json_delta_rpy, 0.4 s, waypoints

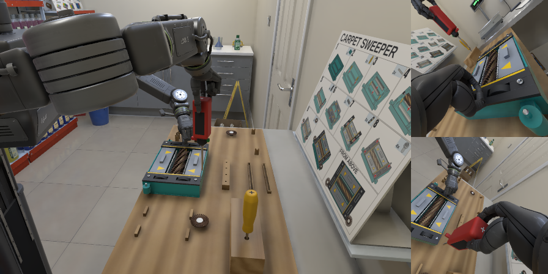R 505 -38 314, 4 -3 -100, 51 86 -1, 36, tips 13 13 105, 21 60 105, 6 61 104, -9 36 47, -18 35 43. L 482 225 61, 5 -34 -94, -14 93 -34, 0, tips 14 -34 90, 16 -43 92, 6 -36 59, -9 -34 52, -18 -33 47. Base. Camera 396 -694 548, 16 88 -44, 99 -17 1

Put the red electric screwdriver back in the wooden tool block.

{"right": {"position": {"x": -15.2, "y": 26.9, "z": -39.7}, "rotation": {"roll": 0.0, "pitch": 0.0, "yaw": -2.3}, "grip": 0.25, "thumb": {"thumb_x": 4.5, "thumb_y": 44.9, "thumb_z": -18.9}, "index": {"index_x": -3.0, "index_y": -21.6, "index_z": -6.9}, "middle": {"middle_x": -1.6, "middle_y": -21.8, "middle_z": -10.1}, "ring": {"ring_x": 0.3, "ring_y": -0.2, "ring_z": -0.2}, "little": {"little_x": 0.3, "little_y": 0.0, "little_z": 0.0}}, "left": {"position": {"x": -0.4, "y": -0.1, "z": -5.4}, "rotation": {"roll": 0.8, "pitch": 0.0, "yaw": 0.0}, "grip": 0.01, "thumb": {"thumb_x": -0.1, "thumb_y": -0.8, "thumb_z": 0.2}, "index": {"index_x": 0.2, "index_y": 2.0, "index_z": -1.5}, "middle": {"middle_x": 0.0, "middle_y": -0.1, "middle_z": 0.0}, "ring": {"ring_x": -0.2, "ring_y": -0.1, "ring_z": -0.1}, "little": {"little_x": 0.4, "little_y": -0.2, "little_z": 0.8}}, "base": {"forward": -0.2, "left": -0.2, "turn_left": 0.0}}
